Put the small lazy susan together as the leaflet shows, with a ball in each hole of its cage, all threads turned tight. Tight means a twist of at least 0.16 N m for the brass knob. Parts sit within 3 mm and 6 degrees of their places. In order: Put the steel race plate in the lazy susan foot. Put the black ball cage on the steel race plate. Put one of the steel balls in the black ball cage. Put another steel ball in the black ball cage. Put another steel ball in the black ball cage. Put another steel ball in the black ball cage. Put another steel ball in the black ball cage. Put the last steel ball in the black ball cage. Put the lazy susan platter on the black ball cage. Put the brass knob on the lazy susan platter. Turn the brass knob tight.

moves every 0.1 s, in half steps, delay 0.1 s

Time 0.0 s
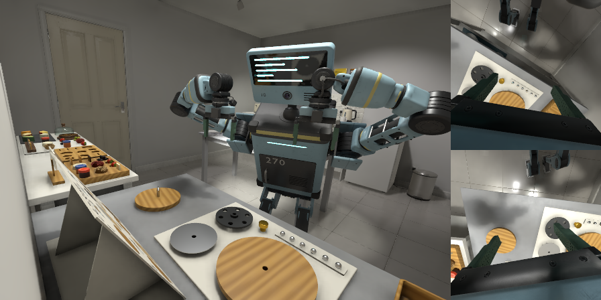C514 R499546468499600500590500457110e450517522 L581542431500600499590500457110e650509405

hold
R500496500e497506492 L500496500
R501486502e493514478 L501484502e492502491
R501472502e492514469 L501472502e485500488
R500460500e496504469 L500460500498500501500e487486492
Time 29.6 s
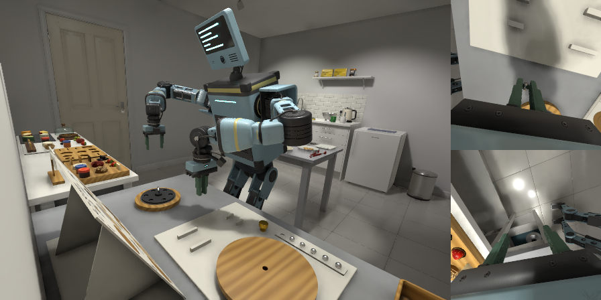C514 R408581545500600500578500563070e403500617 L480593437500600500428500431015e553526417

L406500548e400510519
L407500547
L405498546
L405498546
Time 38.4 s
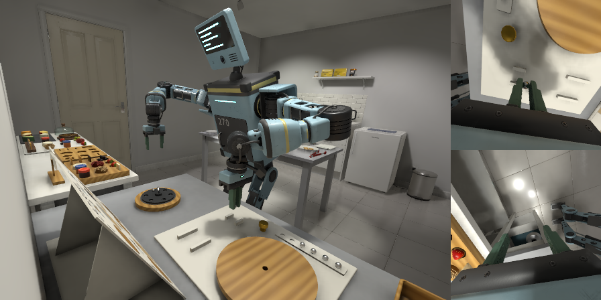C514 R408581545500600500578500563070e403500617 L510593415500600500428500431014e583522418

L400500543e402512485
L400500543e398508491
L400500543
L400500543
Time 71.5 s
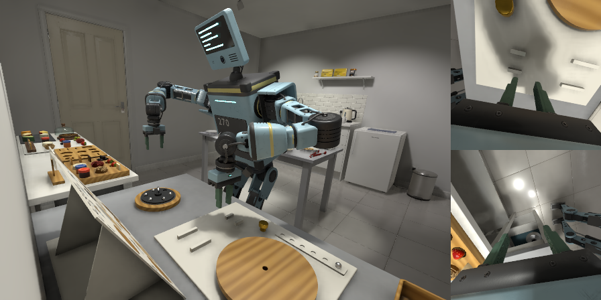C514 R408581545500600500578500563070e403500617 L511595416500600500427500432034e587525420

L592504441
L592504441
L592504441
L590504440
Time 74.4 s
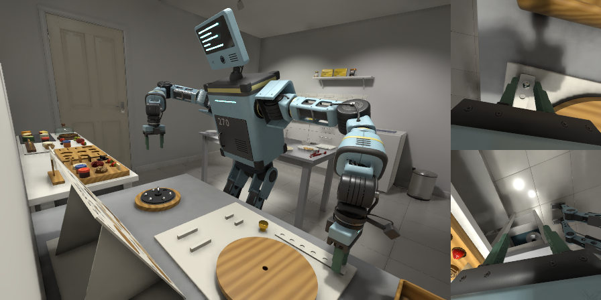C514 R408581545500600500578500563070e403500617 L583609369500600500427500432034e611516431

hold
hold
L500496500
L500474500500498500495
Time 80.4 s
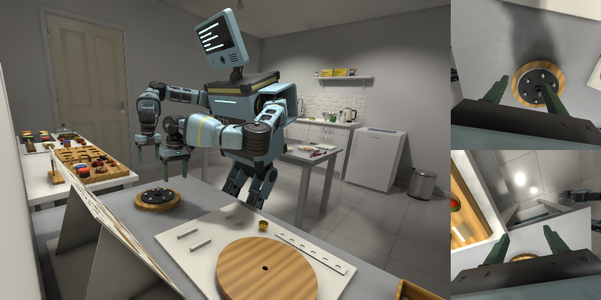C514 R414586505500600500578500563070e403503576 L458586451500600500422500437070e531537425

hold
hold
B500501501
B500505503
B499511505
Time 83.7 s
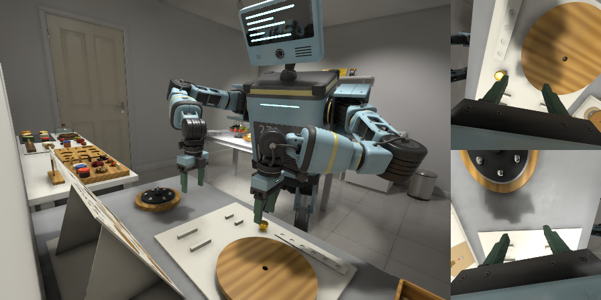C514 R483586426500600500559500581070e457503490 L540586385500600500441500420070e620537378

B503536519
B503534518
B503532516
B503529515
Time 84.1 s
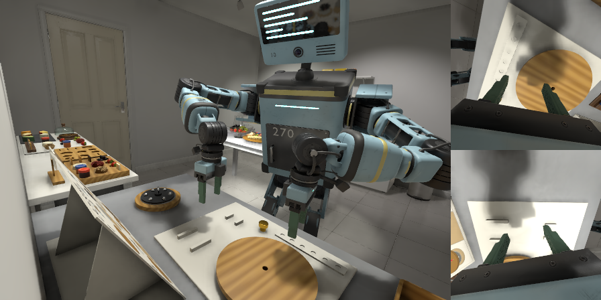C514 R500586410500600500555500584070e469503473 L559586373500600500445500416070e638537370

B503526514
B503522512
B502517508
B501511506
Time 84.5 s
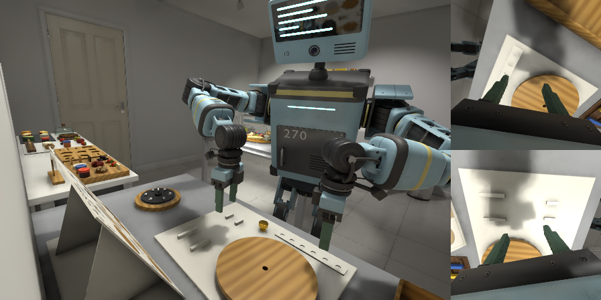C514 R512586400500600500551500586070e478503462 L572586364500600500448500414070e650537365

B500506503
hold
hold
hold
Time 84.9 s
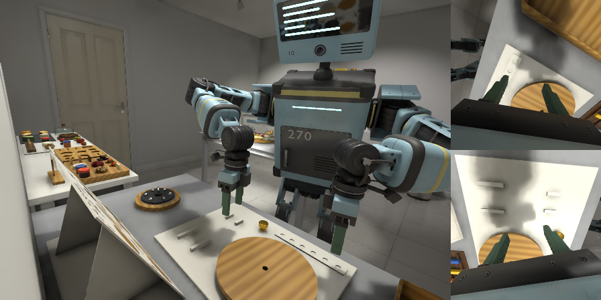C514 R514586398500600500551500586070e479503461 L575586363500600500449500414070e652537365

hold
hold
R492502481 L488502482
R481504457499500498500 L473504460501500502500
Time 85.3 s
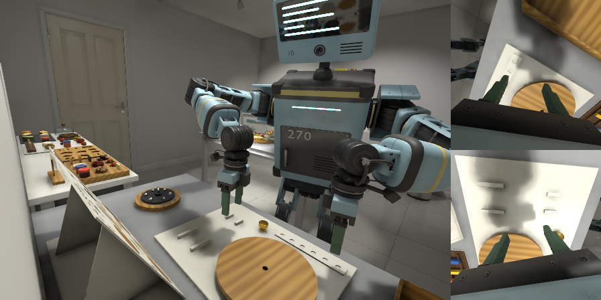C514 R513586397500600500551500586070e480503460 L574586362500600500449500414070e651537365

R472506433498500497500 L460506437502500503500
R468508421498500497500 L453508425502500503500
R471506431498500497500 L458506434501500504500
R479504451 L470504452
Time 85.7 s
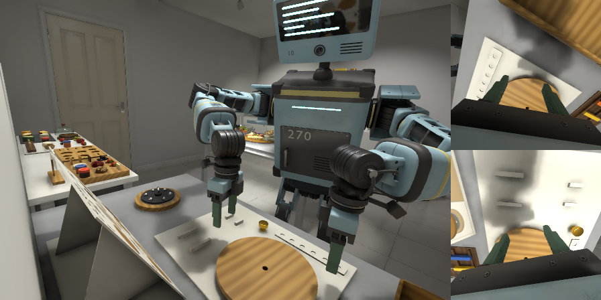C514 R507587382503600499551499586070e485509453 L565587348498600502449501414070e641536366

R489502473 L483502475
R496500488 L491500489
hold
hold
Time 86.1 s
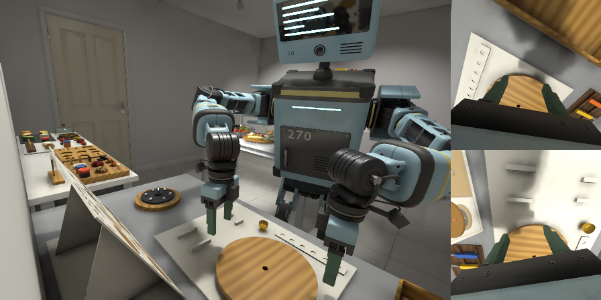C514 R506588378503600499551500586070e487510450 L562587344497600502449500414070e638535366

hold
R500518497 L499518498
R500536497 L498534497
R502550496 L495548497
R501552494 L493550495
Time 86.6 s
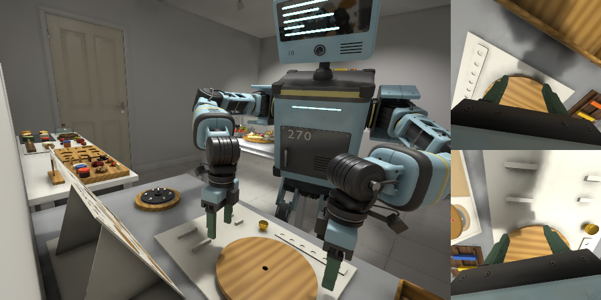C514 R506593377503600499551500586070e488514449 L562592344497600502449500414070e637538367

R502552499 L496552498
R502546499 L499544498
R502538499 L500538500
R502534499 L498532501e494508505
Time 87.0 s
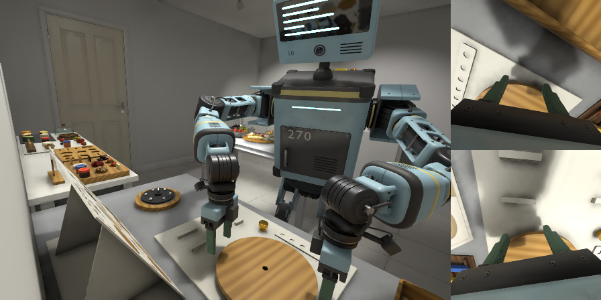C514 R506603377503600499551499586070e491520447 L561603343497600502449500414070e635542369

R508520497 L491518505e490500503
R513506494 L485506507
R515500490 L485500510
R517498489 L485500510
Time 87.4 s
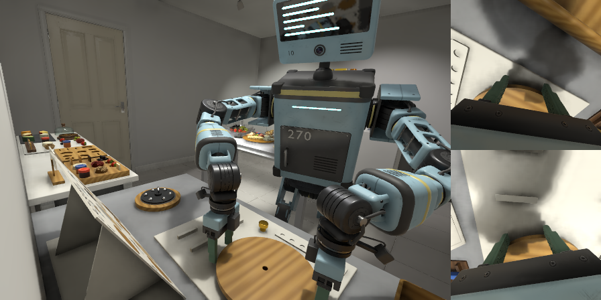C514 R508607376503600499551500586070e493522446 L559606344497600502449500414070e633542370

L483498511
R518496491 L483496511
R518482491 L483482511
R518464491 L485464510
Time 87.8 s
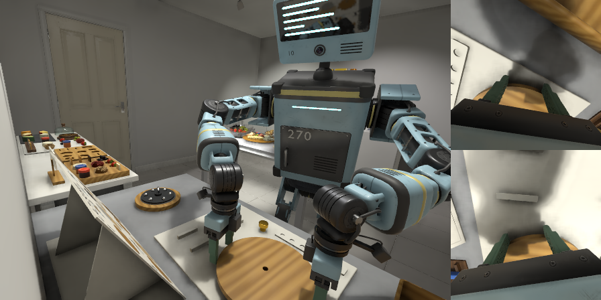C514 R508607376501600500550499587070e493522445 L559606344499600501448500414070e632542370

R518438491 L485438510
R521424491 L487424513
R533418489e498448501 L500416510
R553424489 L519424508
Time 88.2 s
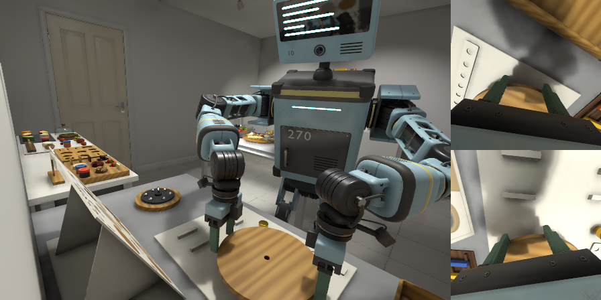C514 R508594376501600500550500587070e491513447 L560594344499600500448500414070e635536367

R577448485 L545448505
R597474484 L563476506
R597490484 L561492505
R580492485 L546494507
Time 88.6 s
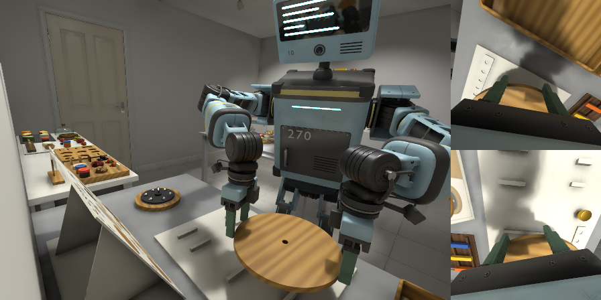C514 R522586374500600500549500587070e496508443 L573585343500600500449500414070e650534365

R554494488495504494500 L519494511
hold
hold
hold
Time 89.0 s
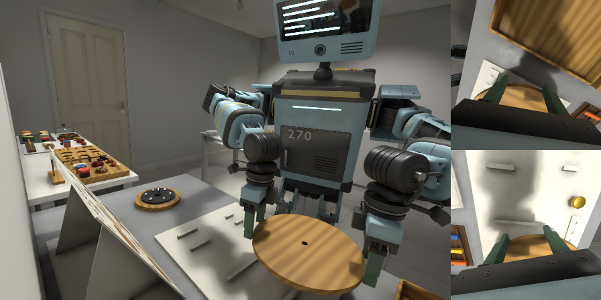C514 R528586374500600500549500587070e498508441 L579585342500600500449500414070e654535364

L484496512
hold
B500497499
B499492496
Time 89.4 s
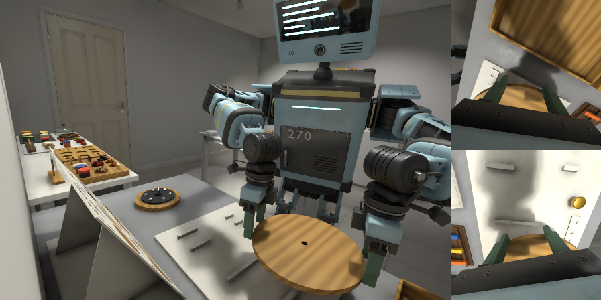C514 R528586374500600500549500587070e498508442 L579585342500600500449500414070e654535365

B498486493
B497481490
B497477488
B496473486
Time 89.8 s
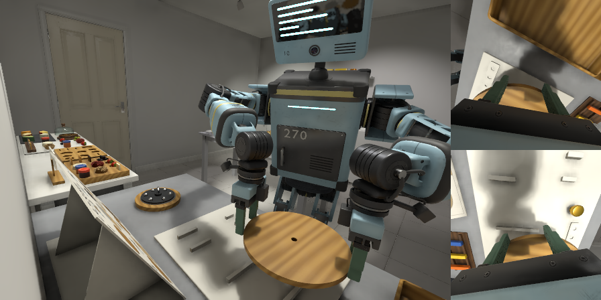C514 R520586380500600500551500586070e490508449 L571585347500600500447500415070e644535368

B496469485
B496467483
B495465482
B495464482
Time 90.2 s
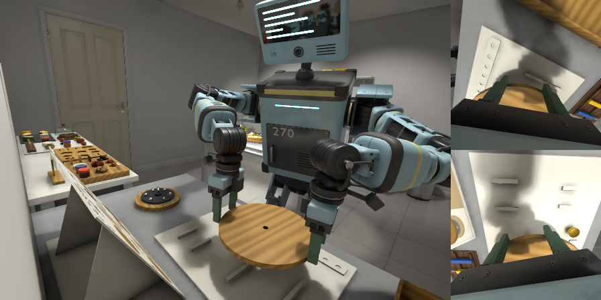C514 R504586393500600500556500583070e477508464 L553585357500600500443500418070e627535375

B495464482
B495465482
B495466483
B496469484
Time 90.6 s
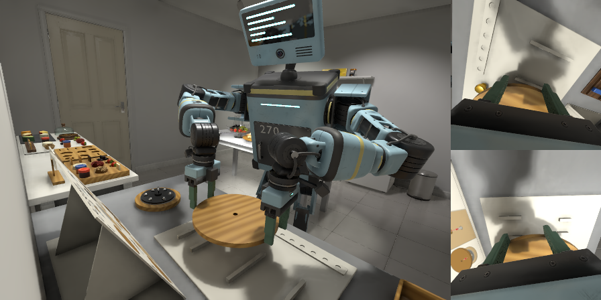C514 R487586409500600500560500580070e464508481 L534585370500600500438500421070e609535384

B496473486
B497477488
B497481490
B498485492
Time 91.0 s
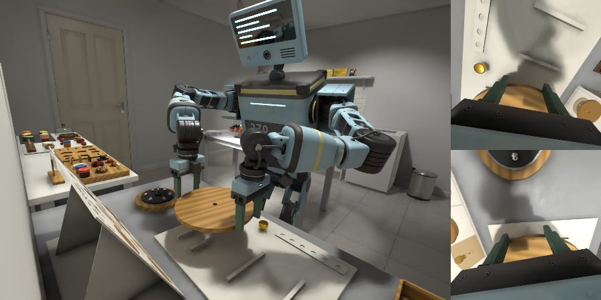C514 R475586421500600500563500577070e456508493 L520585381500600500435500424070e597534391

B499491495
B500496498
B500497499
B500493496
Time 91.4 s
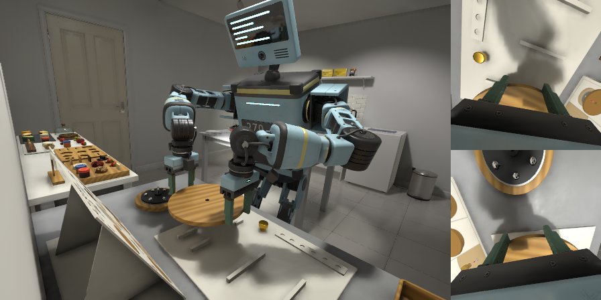C514 R471586425500600500564500577070e454508497 L516585384500600500434500425070e593534393

B501487493
B501481490
B501476488
B501472485
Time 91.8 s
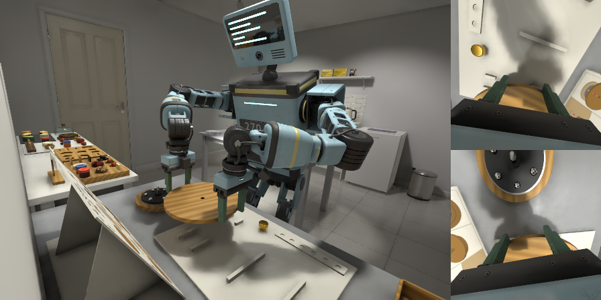C514 R464586431500600500566500575070e447508504 L508585389500600500432500426070e584535397

B502469483
B502466482
B501465482
B501464481
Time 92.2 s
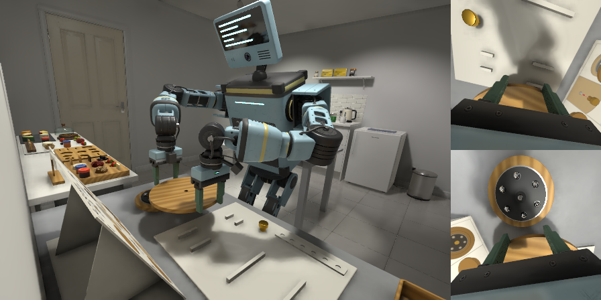C514 R448586445500600500570500572070e435508520 L490585401500600500429500430070e566535405

B501464480
B501465481
B501467483
B502470484
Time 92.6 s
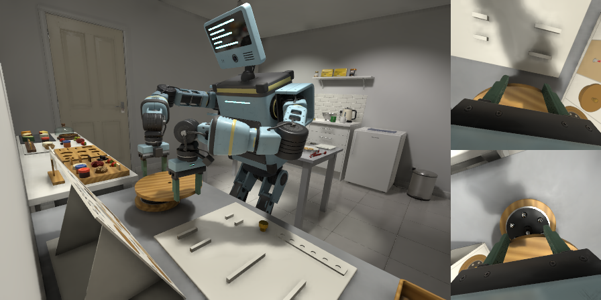C514 R432586462500600500574500567070e424508538 L472585416500600500425500434070e547535415

B502473485
B501477487
B501481490
B500487493
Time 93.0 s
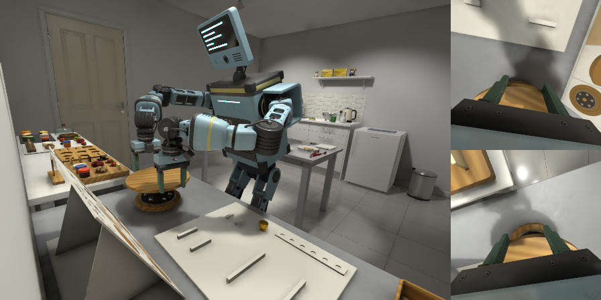C514 R421586475501600500577500564070e416508550 L458585427500600500422500437070e535535423

B500492496
hold
hold
hold
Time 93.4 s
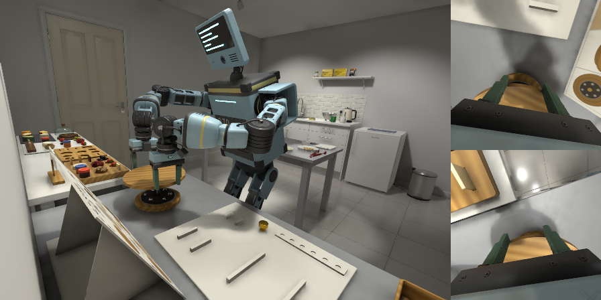C514 R418586479500600500577500563070e415508552 L455585430500600500421500438070e533535424

hold
hold
R520510482 L495512516
R527526479 L501528510
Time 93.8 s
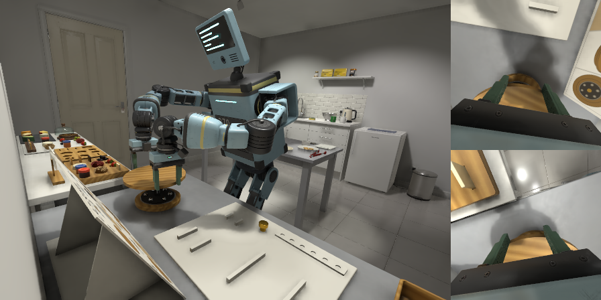C514 R418586478500600500577500563070e415509552 L455585430500600500421500438070e533535424

R530534476 L505538508
R529534478 L504536509
R523532481 L499532513
R518526485 L493528517
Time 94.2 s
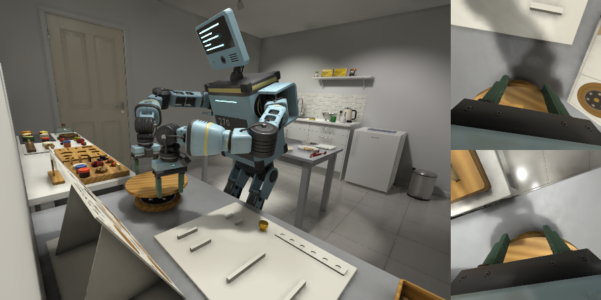C514 R422595477500600500577500563070e417514549 L458594428500600500421500438070e536539424

R515524486 L490524517
R514522485 L490524517
R514512485
L490506517
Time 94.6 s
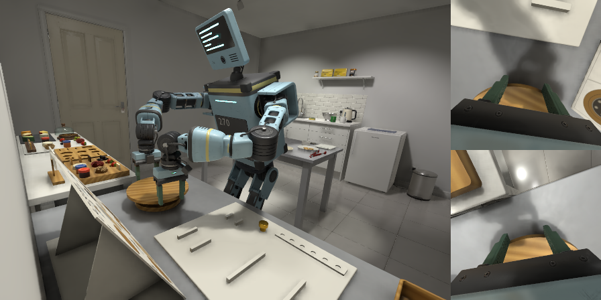C514 R422600477501600500577500563071e417517548 L459599428499600500421499438070e537541425

hold
hold
hold
R514502488 L491502520
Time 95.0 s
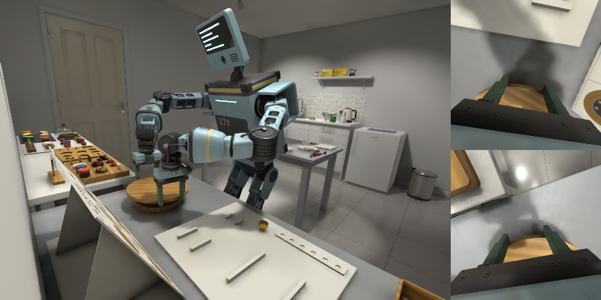C514 R422600477501600500577500563071e417517548 L459599428499600500422499438070e537541425

hold
hold
R515498486
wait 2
L490502517
R514498485
L490500517
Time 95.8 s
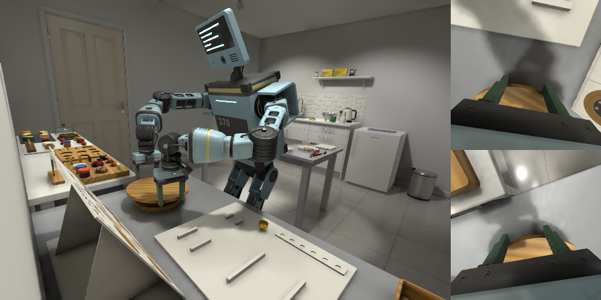C514 R422600477501600499578500563070e417517548 L458599428499600500422499438070e537541425

hold
L490500517
hold
hold
L489500519
R513498487
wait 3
R515508486 L489510519
R513516489 L493518517
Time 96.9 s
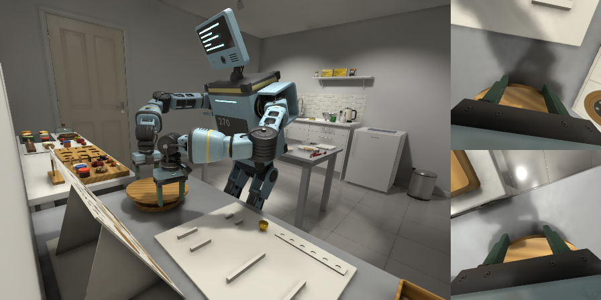C514 R421601477501600499578500563071e417517548 L458600428499600500422499438070e536541425

R504512500 L500514507
R495496513 L510498494
R486466524 L518474485
R481442533 L523454476502496501478
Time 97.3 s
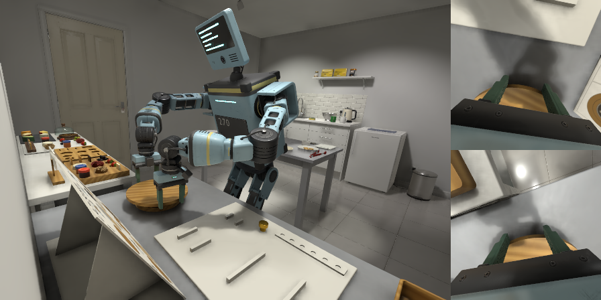C514 R421601479502600498578500562070e415516552 L459601427498600502422500438070e539541424

R481440556 L539452477501482498500
R483454585503500499500 L564464478501464498500
R482468601 L583482477501448498500e584486480
R485478607 L595496477501436498500e595488484
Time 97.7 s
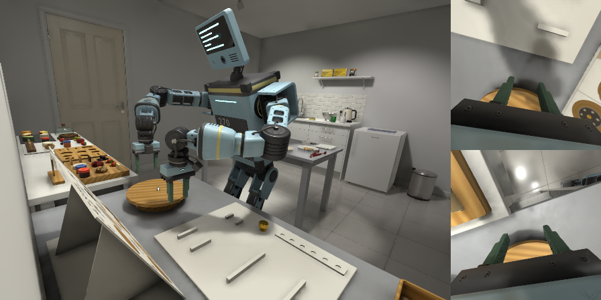C514 R416590493501600498578500562070e407507568 L470592422498600502435500424048e552537420

R486482610503500499500 L600504480501432498500e598490491
R483482611 L600504480501432498500
R483482611e488476602 L600502480501434498500
R484482609503500499500 L598502479499434497500
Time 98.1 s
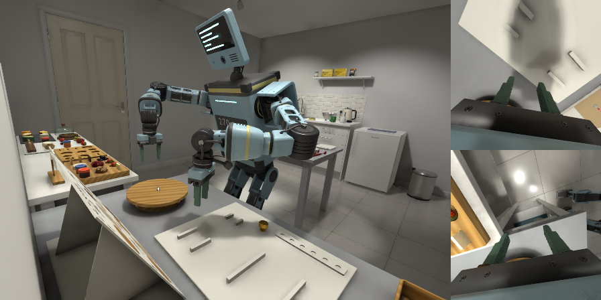C514 R413585516501600498578500562070e402501591 L492593418497600501480501402048e574535419

R484482609503500502500 L600504480499432497500
R485484605 L598504479501432498500
R488486588503500499500 L598504479501434498500
R492488565 L601504478501434498500
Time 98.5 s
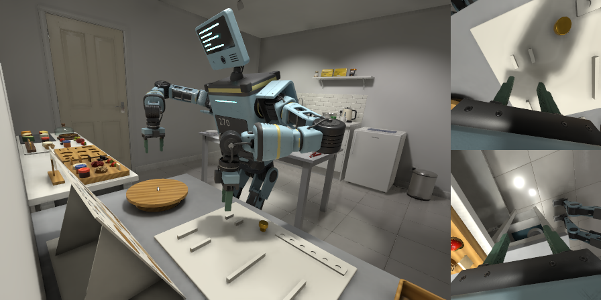C514 R409582539500600499578501562070e404500614 L513593413498600500530501405048e593527423

R494494534 L598504479501434498500
L593502480501436498500
L575502484501448498500
L553502489499464497500
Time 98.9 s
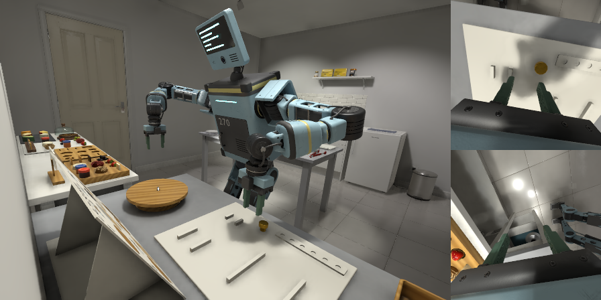C514 R408580546500600500578500562070e404500618 L534594408499600500571501430048e608517429

L529502494499480497500
L513500498500492500500
hold
L501500498
